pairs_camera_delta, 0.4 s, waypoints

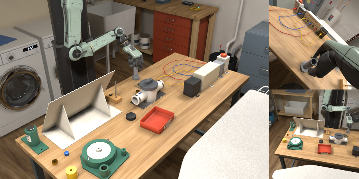R 7 -159 1907, 1 85 53, 88 25 -41, 29, tips 20 23 148, 19 89 150, 8 52 89, -13 48 79. Base. Camera 1819, -1 -85 -53

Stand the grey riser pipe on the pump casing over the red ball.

position x=+0 y=+3 z=+2 rotation rx=+0.1 ry=+0.0 rz=-0.1 grip=-10 thumb thumb_x=-1 thumb_y=+7 thumb_z=+0 index index_x=+0 index_y=-8 index_z=+0 middle middle_x=+0 middle_y=+1 middle_z=+0 ring ring_x=+0 ring_y=+0 ring_z=+0 | base forward=+0 left=+0 turn_left=+0.0
